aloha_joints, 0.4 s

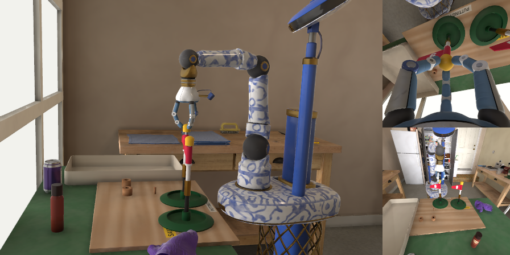R joints -40 -8 -35 100 -5 87 -25, 382 3 314, -2 -1 -100, 85 52 -2, 27, tips 0 -22 146, 18 10 146, -19 10 146. Torso joints 580. Base. Camera 905 1341 521, -37 -92 -15, -93 37 4
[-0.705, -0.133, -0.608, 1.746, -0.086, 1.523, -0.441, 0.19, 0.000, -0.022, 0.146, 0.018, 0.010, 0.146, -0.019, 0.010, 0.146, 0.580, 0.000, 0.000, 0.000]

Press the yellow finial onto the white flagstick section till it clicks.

[-0.705, -0.129, -0.608, 1.748, -0.084, 1.516, -0.440, 0.08, 0.000, -0.015, 0.144, 0.012, 0.005, 0.143, -0.011, 0.005, 0.143, 0.580, 0.000, 0.000, 0.000]
